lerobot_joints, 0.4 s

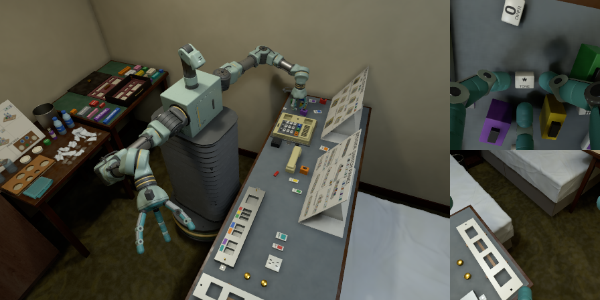R joints 152 82 -114 88 -142 90 -58, 485 -682 437, 76 -43 -49, -64 -63 -44, 142, tips 0 -82 147, 71 41 147, -71 41 147. L joints 78 86 -87 96 -121 98 120, 369 562 25, -1 0 -100, -76 65 0, 32, tips 0 24 147, 21 -12 147, -20 -12 146. Torso joints 291. Base. Camera 876 -893 1182, -42 56 -71, 83 56 -6
{"right_j1.pos": 152.5, "right_j2.pos": 82.4, "right_j3.pos": -113.5, "right_j4.pos": 88.2, "right_j5.pos": -141.9, "right_j6.pos": 90.3, "right_j7.pos": -57.8, "right_grip.pos": 100, "right_thumb_x.pos": 0.0, "right_thumb_y.pos": -81.9, "right_thumb_z.pos": 146.7, "right_index_x.pos": 70.7, "right_index_y.pos": 40.8, "right_index_z.pos": 146.7, "right_middle_x.pos": -70.8, "right_middle_y.pos": 40.8, "right_middle_z.pos": 146.7, "left_j1.pos": 78.0, "left_j2.pos": 86.4, "left_j3.pos": -87.0, "left_j4.pos": 96.0, "left_j5.pos": -121.4, "left_j6.pos": 97.6, "left_j7.pos": 119.7, "left_grip.pos": 23, "left_thumb_x.pos": 0.0, "left_thumb_y.pos": 24.4, "left_thumb_z.pos": 146.6, "left_index_x.pos": 20.6, "left_index_y.pos": -12.0, "left_index_z.pos": 146.7, "left_middle_x.pos": -20.4, "left_middle_y.pos": -12.0, "left_middle_z.pos": 146.3, "t1.pos": 291.1, "forward.pos": 0.0, "left.pos": 0.0, "turn_left.pos": 0.0}

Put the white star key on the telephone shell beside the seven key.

{"right_j1.pos": 152.4, "right_j2.pos": 82.4, "right_j3.pos": -113.5, "right_j4.pos": 88.3, "right_j5.pos": -141.9, "right_j6.pos": 90.3, "right_j7.pos": -57.8, "right_grip.pos": 100, "right_thumb_x.pos": 0.0, "right_thumb_y.pos": -81.8, "right_thumb_z.pos": 146.7, "right_index_x.pos": 70.7, "right_index_y.pos": 40.8, "right_index_z.pos": 146.8, "right_middle_x.pos": -70.7, "right_middle_y.pos": 40.8, "right_middle_z.pos": 146.8, "left_j1.pos": 76.6, "left_j2.pos": 86.2, "left_j3.pos": -87.5, "left_j4.pos": 95.7, "left_j5.pos": -120.4, "left_j6.pos": 94.7, "left_j7.pos": 120.4, "left_grip.pos": 23, "left_thumb_x.pos": 0.0, "left_thumb_y.pos": 24.3, "left_thumb_z.pos": 146.5, "left_index_x.pos": 20.7, "left_index_y.pos": -12.0, "left_index_z.pos": 146.6, "left_middle_x.pos": -21.1, "left_middle_y.pos": -12.6, "left_middle_z.pos": 146.6, "t1.pos": 291.1, "forward.pos": 0.0, "left.pos": 0.0, "turn_left.pos": 0.0}
